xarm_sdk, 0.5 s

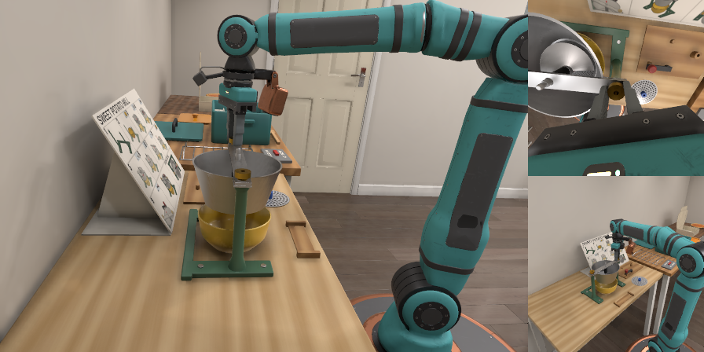R 550 -124 209, 0 0 -100, 37 -93 0, 27. Camera 575 724 425, -11 -93 -34, -99 9 8
arm.set_servo_cartesian([549.9, -123.9, 208.8, -179.8, -0.3, 21.8])
arm.set_gripper_position(207)

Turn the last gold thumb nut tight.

arm.set_servo_cartesian([549.0, -125.0, 209.7, -180.2, 0.1, 2.0])
arm.set_gripper_position(0)
